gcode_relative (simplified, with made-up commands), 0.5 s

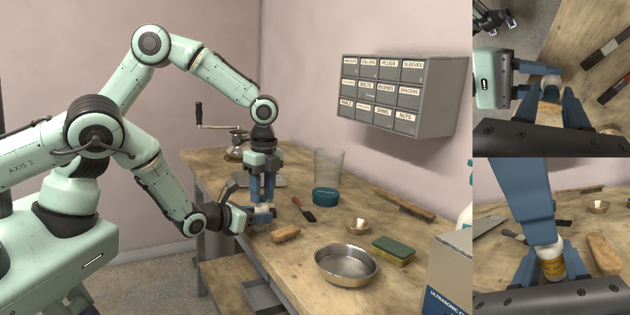R 344 372 44, 46 86 -24, 88 -47 0, 37. L 344 372 99, 0 0 -100, 48 88 0, 36. Camera 642 -425 467, -40 86 -30, 91 42 0

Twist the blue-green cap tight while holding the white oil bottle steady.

T1 G91 G1 X0.0 Y0.0 Z0.0 A0.0 B0.0 C0.0 S31.8
T2 G91 G1 X0.8 Y0.4 Z-0.3 A0.3 B-0.1 C57.1 S36.5
